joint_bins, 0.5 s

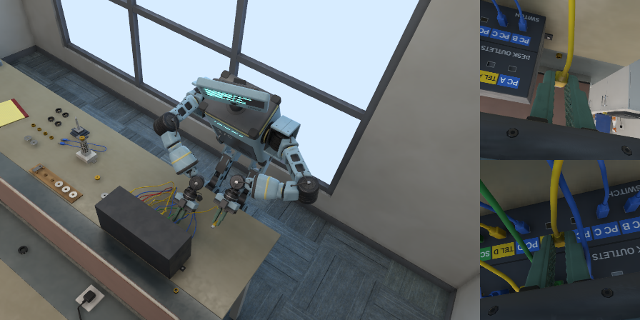R joints 130 -3 -126 86 52 -60 111, 616 38 96, 72 0 -70, 0 100 -1, 13. L joints 125 54 -104 127 41 -71 85, 553 222 180, 72 -1 -70, 1 100 0, 13. Torso joints 382. Base. Camera 1348 673 1568, -62 -30 -72, -55 83 12

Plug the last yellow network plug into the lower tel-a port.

107 140 133 129 103 123 128 0 129 129 129 129 129 128 127 0 126 128 128 128
